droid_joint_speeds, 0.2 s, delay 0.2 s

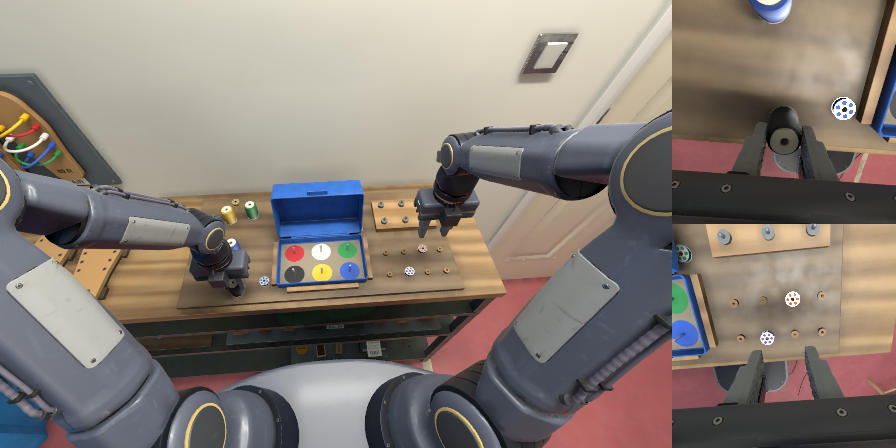R joints -21 20 -26 108 -15 53 5, 417 -252 166, 0 0 -100, 0 -100 0, 40. L joints 3 29 1 123 -39 34 32, 371 218 55, 0 0 -100, 0 -100 0, 33. Torso joints 551. Base. Head -4 53. Camera 46 -5 716, 59 -4 -80, -7 -100 0

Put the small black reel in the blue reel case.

[0.00, 0.00, 0.00, 0.00, 0.00, 0.00, 0.00, 0.63, -0.27, -0.10, 0.17, -0.15, 0.22, 0.36, 0.14, 1.00, 0.000, 0.000, 0.000, 0.00, 0.00, 0.00]
